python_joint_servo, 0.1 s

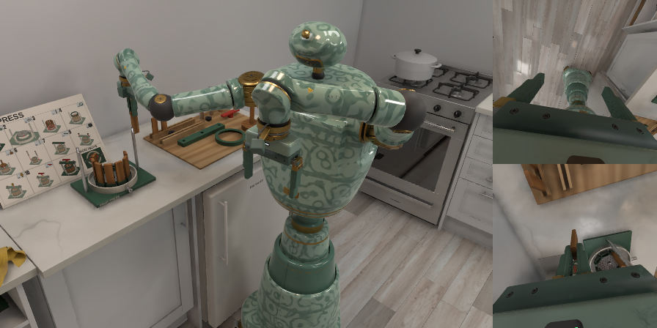R joints 82 34 76 81 50 141 19, 211 -707 200, 0 0 -100, 9 100 0, 9. L joints 130 23 -107 73 163 -121 89, 505 145 379, 0 0 -100, 0 -100 0, 110. Torso joints 395. Base. Camera 1154 562 894, -68 -51 -52, -61 79 2
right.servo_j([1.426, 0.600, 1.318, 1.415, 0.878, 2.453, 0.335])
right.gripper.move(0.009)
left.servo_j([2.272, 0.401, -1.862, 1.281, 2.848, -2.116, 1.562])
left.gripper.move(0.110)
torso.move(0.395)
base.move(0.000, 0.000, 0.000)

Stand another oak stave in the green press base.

right.servo_j([1.434, 0.525, 1.290, 1.355, 0.916, 2.443, 0.486])
right.gripper.move(0.000)
